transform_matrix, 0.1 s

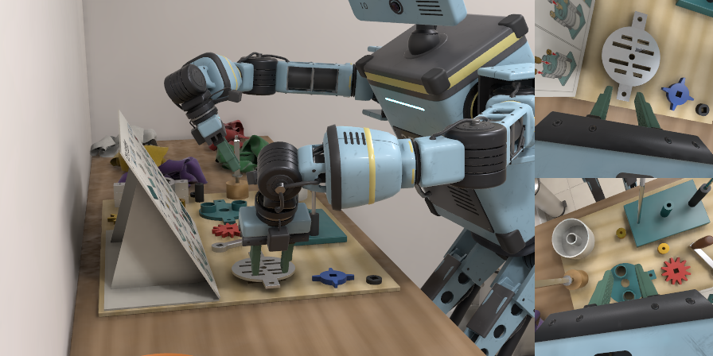R 522 -143 131, -48 13 -87, 25 97 1, 39. L 600 310 57, -7 -42 -91, -99 15 0, 40. Base. Camera 1023 1486 536, -33 -91 -25, -94 34 -1
right matrix: -0.843 0.250 -0.476 0.522 0.215 0.968 0.128 -0.143 0.493 0.006 -0.870 0.131; gripper: 0.039
left matrix: -0.135 -0.989 -0.067 0.600 -0.897 0.151 -0.416 0.310 0.421 0.004 -0.907 0.057; gripper: 0.040
base: 0.000 0.000 0.000

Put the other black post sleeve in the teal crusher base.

right matrix: -0.854 0.208 -0.476 0.546 0.182 0.978 0.101 -0.202 0.487 0.000 -0.874 0.111
left matrix: -0.135 -0.989 -0.068 0.600 -0.897 0.151 -0.416 0.310 0.421 0.005 -0.907 0.057
base: 0.000 0.000 0.001
